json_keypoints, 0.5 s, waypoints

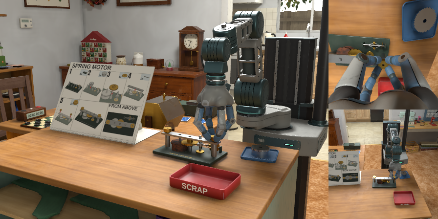R 574 -51 85, 0 0 -100, 70 71 0, 20, tips 0 -19 157, 20 0 157, 0 20 157, -20 0 157. Base. Camera 1602 385 423, -84 -50 -23, -51 86 -1
{"arm": {"points": [573.9, -51.2, 205.1, 560.1, -65.5, 85.0, 588.4, -36.8, 85.1], "thumb": [0.0, -19.4, 157.3], "index": [19.9, 0.0, 156.9], "middle": [0.0, 20.0, 157.3], "ring": [-19.7, 0.0, 156.7]}, "base": [0.0, 0.0, 0.000]}

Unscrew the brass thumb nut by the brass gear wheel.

{"arm": {"points": [573.8, -50.7, 206.1, 578.2, -62.6, 86.1, 569.3, -38.3, 86.1], "thumb": [0.0, -6.6, 151.3], "index": [2.4, 0.0, 148.2], "middle": [0.0, 1.2, 147.6], "ring": [-3.0, 0.0, 147.9]}, "base": [0.1, 0.0, -0.001]}
